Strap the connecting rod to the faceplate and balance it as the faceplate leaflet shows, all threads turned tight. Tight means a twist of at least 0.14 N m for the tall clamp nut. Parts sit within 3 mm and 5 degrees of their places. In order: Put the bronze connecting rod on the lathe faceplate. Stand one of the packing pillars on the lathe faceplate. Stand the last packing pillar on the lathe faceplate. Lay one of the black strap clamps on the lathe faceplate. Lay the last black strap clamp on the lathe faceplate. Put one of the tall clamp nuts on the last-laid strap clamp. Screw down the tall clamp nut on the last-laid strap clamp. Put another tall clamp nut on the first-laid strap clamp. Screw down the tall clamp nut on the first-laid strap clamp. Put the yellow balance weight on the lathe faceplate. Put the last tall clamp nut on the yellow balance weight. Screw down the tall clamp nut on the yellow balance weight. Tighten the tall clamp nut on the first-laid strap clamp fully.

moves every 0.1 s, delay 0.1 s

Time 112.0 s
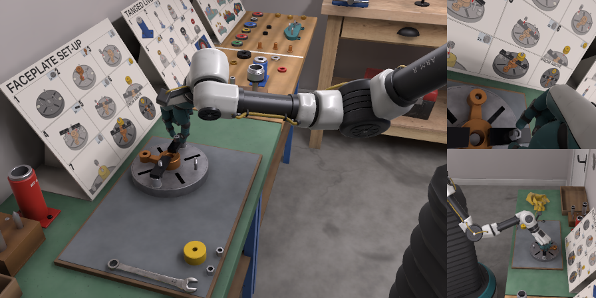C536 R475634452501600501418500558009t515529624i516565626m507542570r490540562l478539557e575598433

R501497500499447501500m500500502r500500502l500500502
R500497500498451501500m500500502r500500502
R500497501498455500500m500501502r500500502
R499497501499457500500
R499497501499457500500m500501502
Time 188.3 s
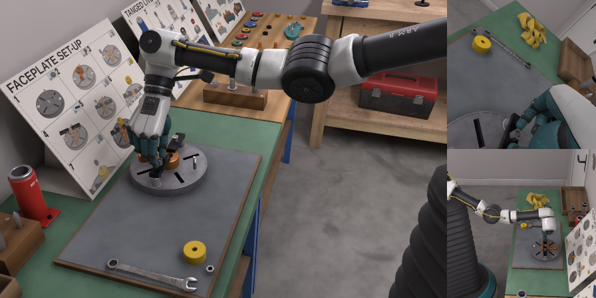C536 R466634430500600499472499404010t515529624i515565625m506544574r490540566l479539560e542577421

hold
hold
hold
hold
R503497499
hold
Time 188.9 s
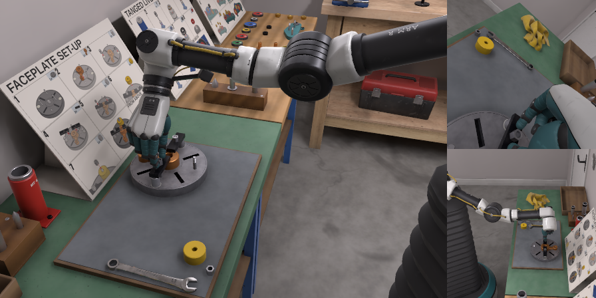C536 R466634429500600500474500403010t515529624i515565625m506544574r490540566l479539560e540576420

hold
R503498499
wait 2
R502498498t500505500i500496500
R502498497501501500500
R502498497501504500500t500505500i500496500
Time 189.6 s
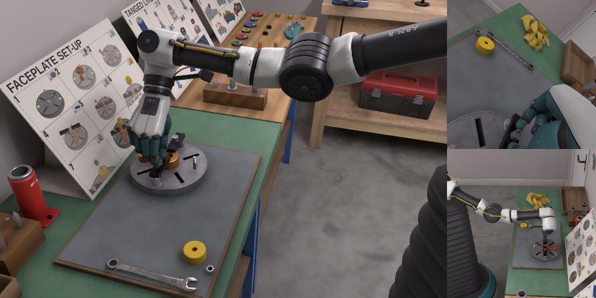C536 R467634429500600500473500404006t515532624i515562625m506544574r490540566l479539560e541577420

R502498498500507500500t500505500i500495500
R502498500500514501500t500502500
R502498500500522501500i500499500
R502499499500533500500t501506498i501494498m500500499r500500499l500500499
R502498499500541500500t502511496i502489496m500500497r500500497l500500498
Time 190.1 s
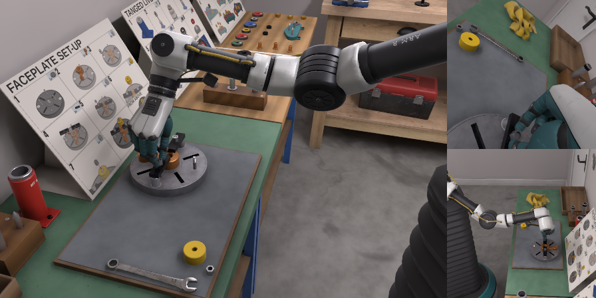C536 R467634429500600501448501415002t514535625i516560626m506544574r490540566l479539559e552586426

R502498499500546500500t502514495i503485494l501500497
R502498498500548501500m500500497r500500497
R502498498500549501500t502513496i502485495m500500497r500500497l501501497
R502498498500551501500m500500497r500500497
R502498499500553501500m500500497r500500497l500500498
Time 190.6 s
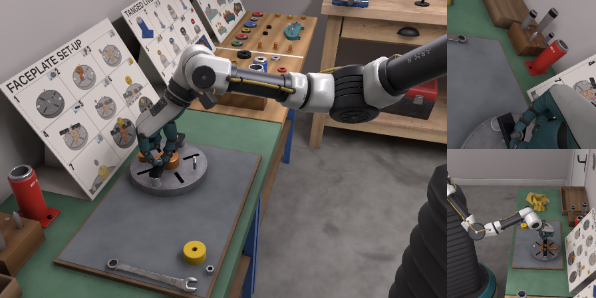C536 R467634429500600500403500476000t514537624i516560626m506544569r490540561l479540555e569598429

R501498499500555500500m500500497r500500497l500500498
R501498499501557500500
R501498499501558500500m500500497r500501498l500501498
R502498499501559499500
R502498499501560499500m500500497r499501498
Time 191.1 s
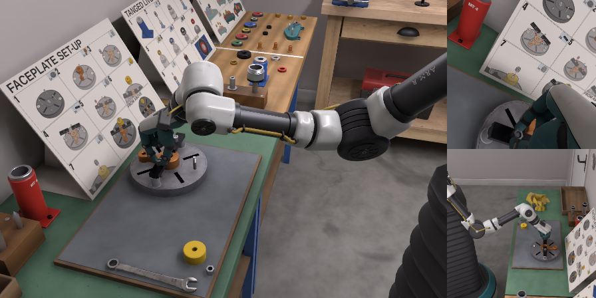C536 R467634429499600499422500563000t515537624i516560626m507544565r490541558l479540552e565606409

R502498499501560499500
R502498499501560499500m500501498r500501499l500501499
R502498499501559499500
R502498498501553499500
R502498498501545499500r499501499
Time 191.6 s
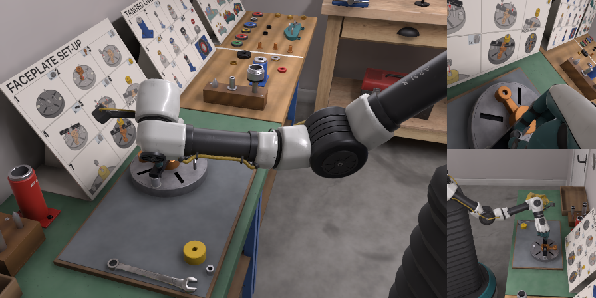C536 R467634429499600500506500600001t516536624i516559626m507545563r490542556l478541551e546596392

R502498499500539499500
R502498499500526500500
R502498499500513500500
hold
hold
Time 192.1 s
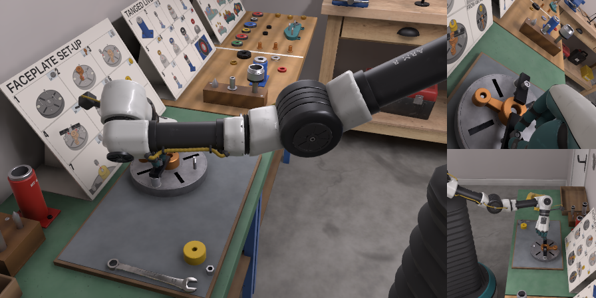C536 R467634429500600500543500590001t516536624i516559626m507545563r490542556l478541551e536584389

hold
R502497499500495500500t500508497i502491497
R503496499500488500500t500501500i500498500
R503496499500475500500t500498500i500502500
R502496499500463500500t499496500i499504500
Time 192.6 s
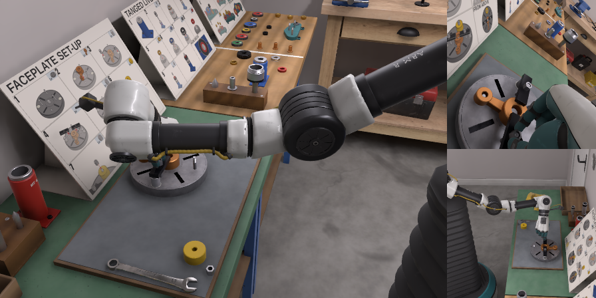C536 R467634429500600500534500594003t517535625i516560626m507545563r489542556l478541551e537586390

R502497500500453500500t499495499i499505499m500500502r500499501l500499501
R501498500500448501500t499495500r501497503l501498503
R501499500500445501500t499497500m500499507r500498506l501498505
R501499499500443500500m500497506r500499505
R501498499500442500500i500499500m500499507
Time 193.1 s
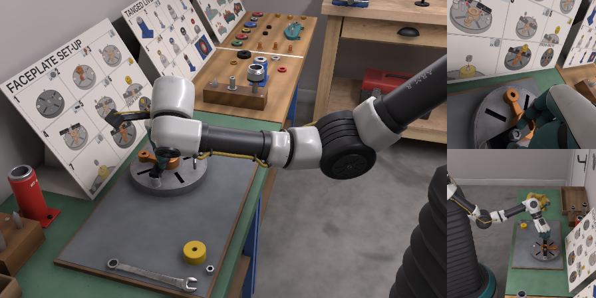C536 R467634429500600500448500586010t515529624i515565625m507543568r490540561l479539556e558605401

R501497499500442500500i500499500m499500505r500500502l500500502
R501497500499442501500r500500502
R501498500499442501500r500500502l500500502
R501498500499443500500m500500501r500500502
R501498499499445500500r500500502l500500502
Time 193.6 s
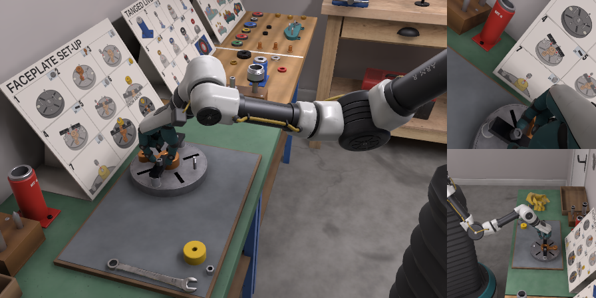C536 R467634429501600501400501508010t515529624i515565625m506543573r490540564l478539558e570602423

R500497499499448500500
R500497499499449500500
R500497500499450500500
R500498500498452500500
R500498501499453500500
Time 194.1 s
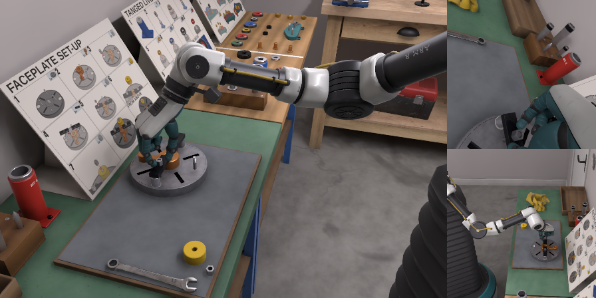C536 R467634429500600501422501437010t515529624i515565625m506543574r490540566l478539560e564593430

R500498499499462500500
R501497497499478500500
hold
hold
hold
